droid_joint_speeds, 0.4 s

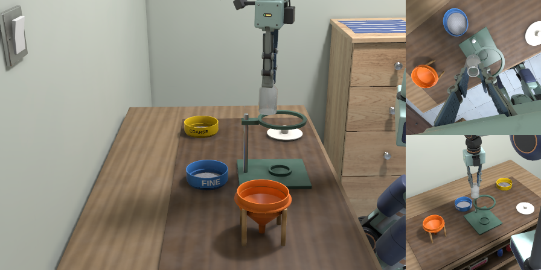R joints -29 12 5 101 -1 66 34, 405 244 287, 1 0 -100, 1 -100 0, 25. Torso joints 337. Base. Camera 178 1444 637, 29 -88 -38, -95 -31 -2

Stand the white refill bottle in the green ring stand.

[0.08, -0.16, -0.04, 0.49, 0.02, -0.33, -0.11, 0.87, 0.000, 0.000, 0.000, 0.000]
